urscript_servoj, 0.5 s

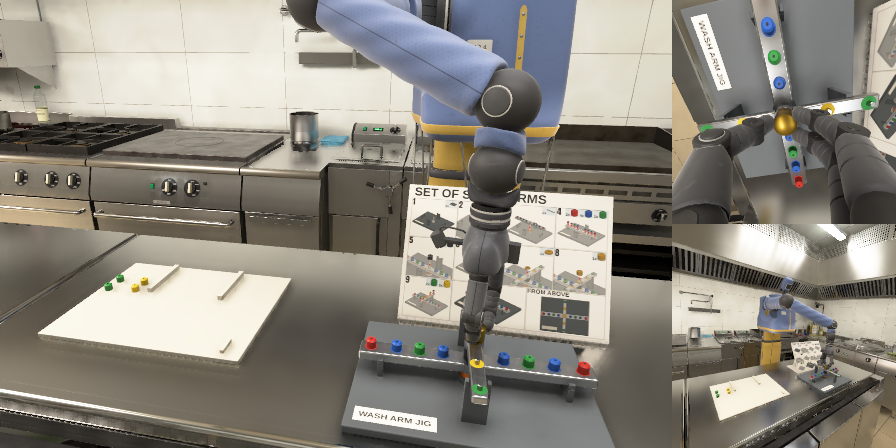R joints 94 20 -114 81 -68 6 -12, 861 -84 131, 0 0 -100, -96 27 0, 22, tips 0 -24 176, 15 20 178, -15 21 178. Torso joints 899. Base. Camera 1563 -193 565, -92 -17 -36, -18 98 0
servoj([1.6323, 0.3481, -1.9971, 1.4149, -1.1818, 0.1121, -0.2166])
rq_move(219)
set_thumb([0.000, -0.024, 0.176])
set_index([0.015, 0.020, 0.178])
set_middle([-0.015, 0.021, 0.178])
set_torso([0.899])
set_base([0.000, 0.000, 0.0000])

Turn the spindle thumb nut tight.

servoj([1.5571, 0.3788, -1.8487, 1.4013, -1.2907, 0.0339, 0.7405])
rq_move(244)
set_thumb([0.000, -0.015, 0.173])
set_index([0.015, 0.015, 0.176])
set_middle([-0.015, 0.014, 0.176])
set_torso([0.893])
set_base([0.000, 0.000, -0.0003])
